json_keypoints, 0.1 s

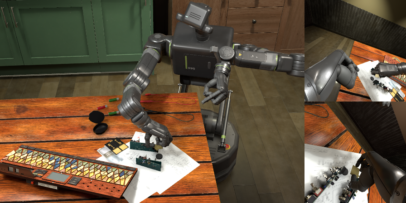R 717 -74 56, 21 7 -98, -32 95 0, 15, tips 17 24 106, 17 66 108, 6 44 71, -10 40 62, -21 40 57. L 566 76 200, 55 -61 -57, -74 -67 0, 0, tips 21 -44 80, 17 -47 124, 6 -44 74, -10 -40 66, -22 -38 60. Camera 1745 180 1142, -75 -20 -63, -25 97 -2
{"right": {"points": [692.1, -81.8, 173.1, 723.0, -90.3, 56.0, 711.6, -56.8, 56.0], "thumb": [16.9, 24.5, 106.3], "index": [17.3, 65.9, 107.8], "middle": [6.0, 43.7, 70.6], "ring": [-9.5, 40.3, 62.5], "little": [-20.9, 40.0, 56.5]}, "left": {"points": [500.0, 148.6, 269.4, 558.4, 69.0, 200.5, 573.2, 82.4, 200.5], "thumb": [20.8, -44.1, 80.2], "index": [17.4, -46.6, 124.1], "middle": [5.9, -43.6, 73.9], "ring": [-10.0, -40.0, 66.0], "little": [-22.4, -38.5, 60.1]}}

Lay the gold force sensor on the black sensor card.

{"right": {"points": [691.8, -87.4, 174.1, 721.1, -95.2, 56.8, 710.8, -63.2, 56.9], "thumb": [16.8, 24.8, 106.4], "index": [17.4, 63.9, 107.2], "middle": [5.9, 43.8, 70.9], "ring": [-9.5, 40.4, 62.2], "little": [-20.6, 40.0, 56.5]}, "left": {"points": [499.8, 148.8, 269.7, 558.2, 69.1, 200.7, 573.1, 82.5, 200.7], "thumb": [21.1, -43.7, 80.5], "index": [17.6, -47.7, 124.8], "middle": [5.9, -43.6, 73.8], "ring": [-10.0, -40.0, 65.9], "little": [-22.4, -38.4, 60.1]}}
